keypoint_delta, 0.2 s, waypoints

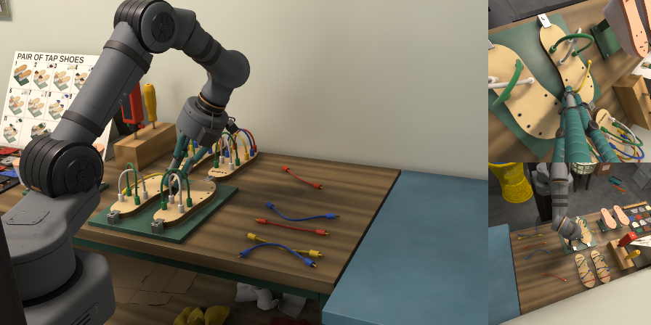R -197 549 1236, -49 86 11, -84 -51 18, 14. Base. Camera 598, -2 39 92, 100 6 0

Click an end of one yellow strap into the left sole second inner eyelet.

R495514503493496498516511493 B500500500
